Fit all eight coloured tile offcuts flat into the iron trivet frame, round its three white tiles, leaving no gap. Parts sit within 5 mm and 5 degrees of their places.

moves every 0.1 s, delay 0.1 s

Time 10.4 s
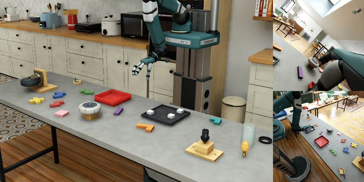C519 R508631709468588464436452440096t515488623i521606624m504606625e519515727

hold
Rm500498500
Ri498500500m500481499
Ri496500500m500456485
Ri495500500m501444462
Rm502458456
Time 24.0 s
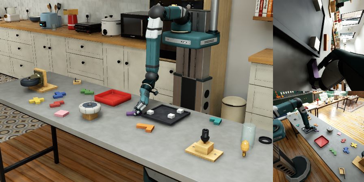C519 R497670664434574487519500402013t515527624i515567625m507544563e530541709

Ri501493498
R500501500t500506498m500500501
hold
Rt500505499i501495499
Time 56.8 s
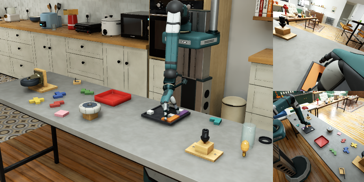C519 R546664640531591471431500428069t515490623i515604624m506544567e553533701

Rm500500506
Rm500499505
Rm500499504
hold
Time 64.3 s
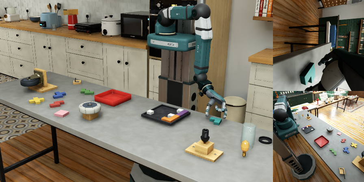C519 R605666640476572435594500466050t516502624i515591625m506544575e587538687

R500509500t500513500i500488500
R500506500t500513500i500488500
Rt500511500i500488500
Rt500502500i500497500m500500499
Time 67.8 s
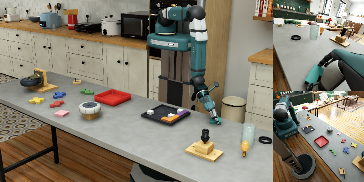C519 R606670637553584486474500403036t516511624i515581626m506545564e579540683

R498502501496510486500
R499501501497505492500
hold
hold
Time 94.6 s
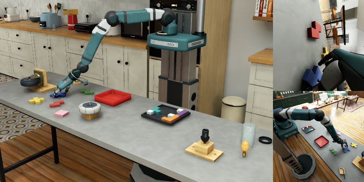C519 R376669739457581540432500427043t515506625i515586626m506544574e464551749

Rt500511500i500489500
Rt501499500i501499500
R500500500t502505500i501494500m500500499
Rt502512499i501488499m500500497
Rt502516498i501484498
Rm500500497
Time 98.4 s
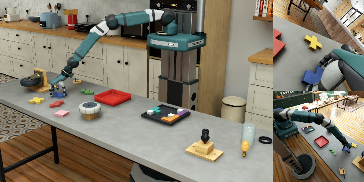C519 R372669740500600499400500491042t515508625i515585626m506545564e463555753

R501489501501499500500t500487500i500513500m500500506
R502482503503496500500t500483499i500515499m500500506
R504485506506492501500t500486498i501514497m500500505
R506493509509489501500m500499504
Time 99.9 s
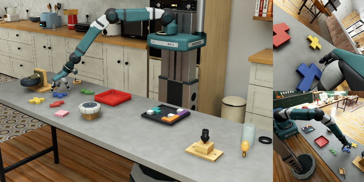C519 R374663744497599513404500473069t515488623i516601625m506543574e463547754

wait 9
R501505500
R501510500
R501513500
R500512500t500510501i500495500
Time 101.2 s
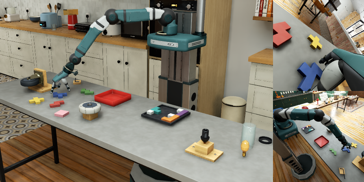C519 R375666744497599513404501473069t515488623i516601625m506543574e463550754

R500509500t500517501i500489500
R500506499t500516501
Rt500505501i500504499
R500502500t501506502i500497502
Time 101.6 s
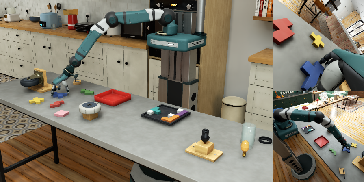C519 R375669744497599513404501473057t515498624i515598625m506543574e463553754

Rt501511501i500488503m500500497
R500501500t500515501i500482503
Rt500515501m500500497
Rt500516501i500483502m500500497
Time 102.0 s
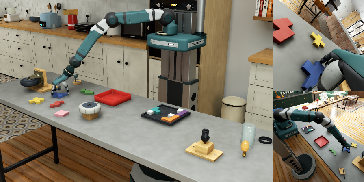C519 R375670744497599513404500473057t515499624i515598626m506543570e463553754

Rt501516501m500500497
Ri501484502m500500497
hold
Ri501485503m500500497
R500501500497504500500t500512501i500489502m500500497
R500501501492511499500t500509501i500491502m500500497
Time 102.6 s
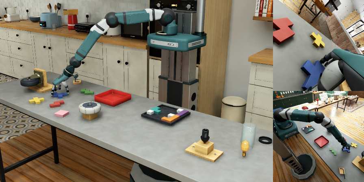C519 R375670744497599512403500475057t515499624i515598626m506543566e463553754

R500501501489516498500t501507501i500493502m500501498
R500502502487519498500i500495501
R500502502485520499500t502507501i500496501m500501499
R500501502485521500500t502506501i500496501m500501501
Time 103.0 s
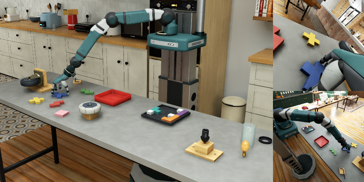C519 R375670743500600493400500501058t514498624i516599626m506544564e463553755

R500501502485521501500t502505501i499496501
R501501503484520503500i499496501m500500502
R501501503484520504500t501504501m500499502
R501502502484519505500
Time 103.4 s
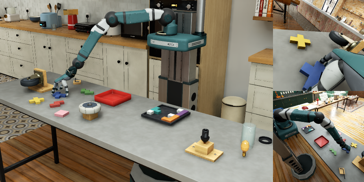C519 R375670743491595472405500531059t516497625i515599626m506544565e463552756

R501502501485517506500t500504500m500500502
R502502501487514506500
R501501501491509504500m500500501
R501501501496504502500
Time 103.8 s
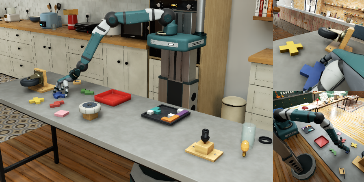C519 R375670743477588458413500549059t515497624i515599626m506544567e463553757

Ri500497501
R500500500
R500500500
Rt500508501i499491502m500500501
Rt501515501i500484502m500500499
R504494498t501520501i500480502m500500498
R510485494500499500500i500481502m500500497
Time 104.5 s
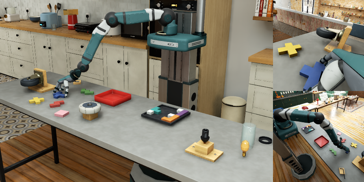C519 R375670743476587457413500550058t515498624i516597626m506544567e463551757

R521476486500498500500t501521501m500500497
R537473478500496500500i500482502m500501498
R548475472500494500500m500501498
R553480467500493500500
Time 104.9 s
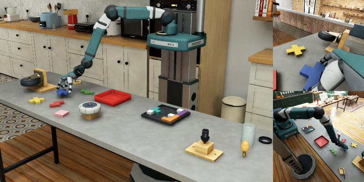C519 R387660737477587456411500546057t515498624i515597626m506545564e465535752

R555485465500492499500
R556488464500491499500
R557492463500490499500
R557495462500489500500
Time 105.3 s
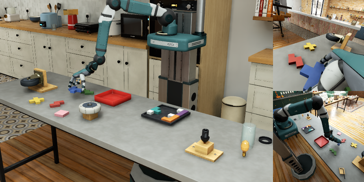C519 R411654723483587454406500535058t515498624i515597626m506545563e469524743

R557497462500489500500
R557498462500488499500
R557499462500487499500
R558500463500487500500
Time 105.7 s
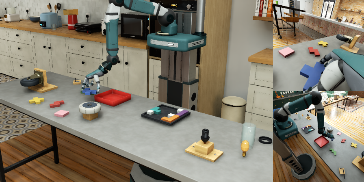C519 R435653708491588453402500519058t515498624i515597626m506545563e474520731

R558501463500486500500
R558501462500485500500
R558501462500484500500
R559501463500483499500
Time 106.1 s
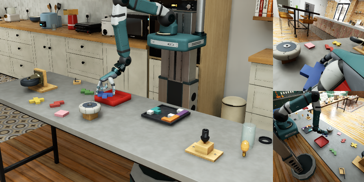C519 R460653694501588453400500498058t515498624i515597626m506545563e482521716

R559501464500483499500
R560501464500482500500
R560502464500481500500t500520501i502481502
R560502464500481500500
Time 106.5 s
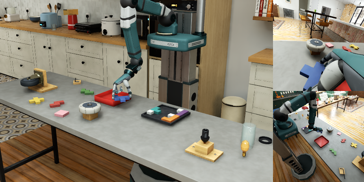C519 R484654679513588455404500473058t515498624i515597626m506545563e496522700

R560501464500481499500
R560502464500481499500
R560503463500481500500
R559505463499481500500
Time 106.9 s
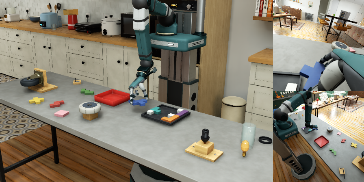C519 R509655665525589461415500447058t515498624i516596626m506545563e514523688

R555506464499483500500
R548508468500486500500
R537511475500489500500
R524514483500493500500
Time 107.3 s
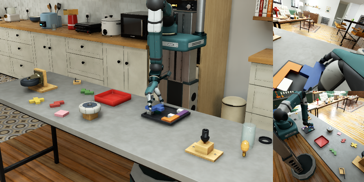C519 R530658652532589468429500429058t515498624i516596626m506545563e530526682

R513512490
R506506496
hold
R501499501500500500500
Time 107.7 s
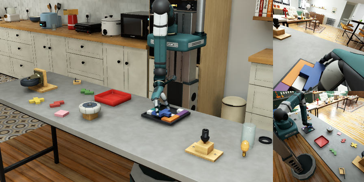C519 R535662648534589469433500426058t515498624i516596626m506545563e533529681

hold
R500500500
R499501500t502521501i499482502
R499502500
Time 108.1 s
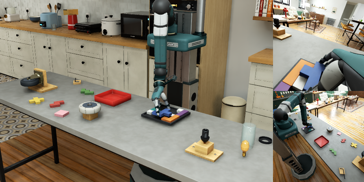C519 R535662648534589469433500426058t515498624i516596626m506545563e533529680

R500503500
R500503500
R500502500
R500502500
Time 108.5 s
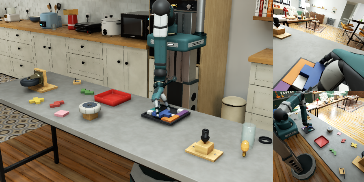C519 R535664648534589469433500426058t515498624i514597626m506545563e533531680

R500504500
R500504499
R500503499500499501500
R500502500
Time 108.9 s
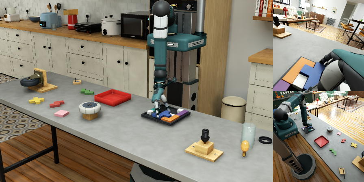C519 R535665648534589469433500426058t515498624i514597626m506545563e533532680

R500501500
R500500500
Rt500520500i502480502
hold
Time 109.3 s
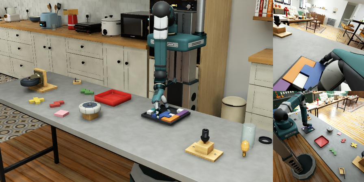C519 R536666648534589470434500425058t515498624i514597626m506545563e533533680

hold
hold
R500500500t500516501i500486502
Rt500505501i500495501
Rt500499500i500501500
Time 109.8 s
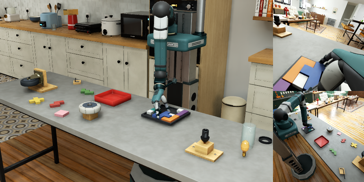C519 R536666648534589470434500425058t515498624i515597626m506545563e533533680

Rt500496500i500502500
Rt500495500i500504499
Rt500493499i500506498m500499505
Rt501496500i500503499m500500506
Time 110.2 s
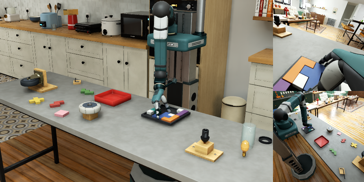C519 R536666648534589469434500425066t514492624i515600626m506545564e533533680

Rm500500506
Rm500500506
Rt500501500i500503499m500499505
Rm500499504
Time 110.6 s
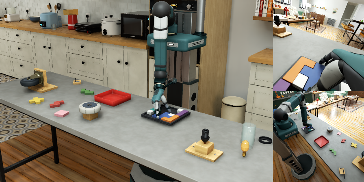C519 R536666648534589469434500425067t515490624i515600626m506544572e533533680

Rt500501500
hold
hold
R497489501500501500500
R491477503500503499500
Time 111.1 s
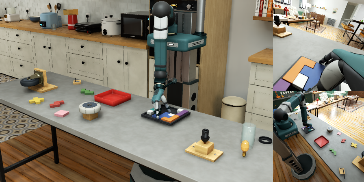C519 R535664648534589469433500426066t515491624i515601625m506543574e533531680

R475471509499508499500
R460470515498513498500
R450471520498516498500
R445473523498517498500
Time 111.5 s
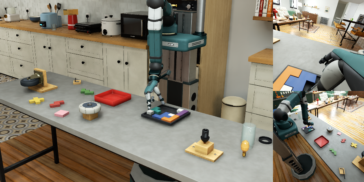C519 R520651653530587462421500438066t515491624i515601625m506543574e522519687

R443475525498518499500
R443477527498518499500
R443478529498519499500
R443479531497519499500
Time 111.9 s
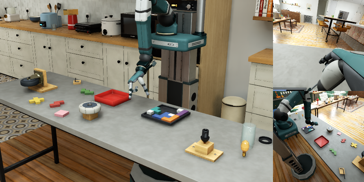C519 R496641664520585452408500461066t515491624i515601625m506543574e508509698

R444480534498519500500
R445481536498518500500
R446482538498518500500
R446483539497519500500
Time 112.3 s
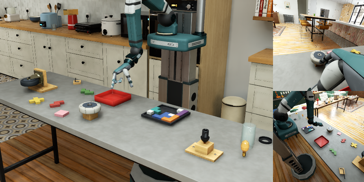C519 R473632678507583445401500488066t515491624i515601625m506543574e497502713

R447484541497518500500
R448485543498518501500
R450487545497518501500
R450487546497518501500
